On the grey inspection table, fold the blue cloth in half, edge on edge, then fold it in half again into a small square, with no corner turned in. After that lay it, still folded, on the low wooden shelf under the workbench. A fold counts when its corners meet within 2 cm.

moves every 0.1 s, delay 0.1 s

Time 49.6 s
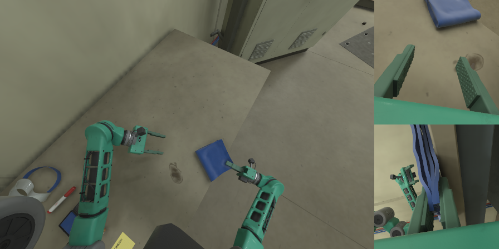C569 R548673262412507547506600497010e541624176 L470645279581558499498501400066e428617185

L491500502499497500500
hold
hold
hold
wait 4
R500491501498502498500e493495494 Le500495501
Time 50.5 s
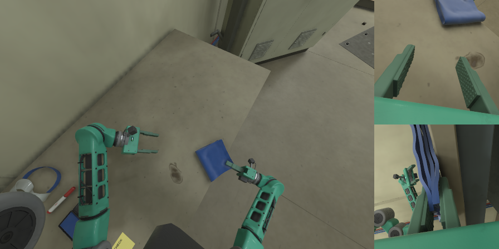C569 R548673262412507547506600496010e541625176 L467644279582558502503500400066e430617185

R499480501497505496500
R498466503495508494500
R495458504493511493500 L499502500
R492450508493512492500
R490450511493513492500
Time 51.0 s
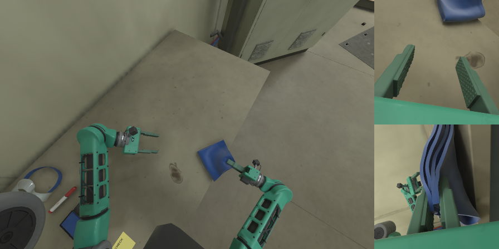C569 R547660264420519557514598487010e532625168 L467646280582558502503500400066e430617185

R487450514492513492500
R485452516492513492500
R482455519492513492500
R480457521493513492500
R478460522493512492500
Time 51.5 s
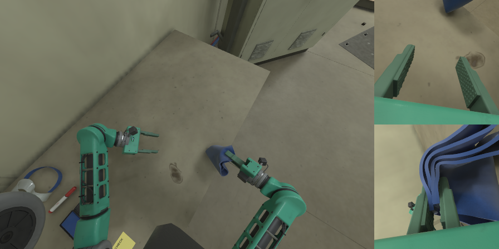C569 R539637272438538569523593470010e520622156 L467646280582558502503500400066e430617185

R478464522493511492500
R481471519495508494500
R487480514496506496500
R493490507
hold
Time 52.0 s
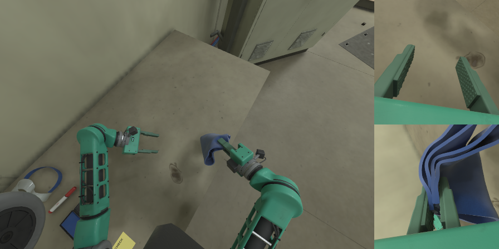C569 R530622281453550573527587458010e520619154 L467646280582558502503500400066e430617185

hold
R500500500
hold
hold
hold
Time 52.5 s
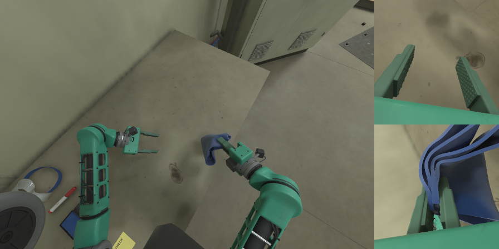C569 R530622281453550573527587458010e520619154 L467646280582558502503500400066e430617185

hold
hold
hold
hold
hold
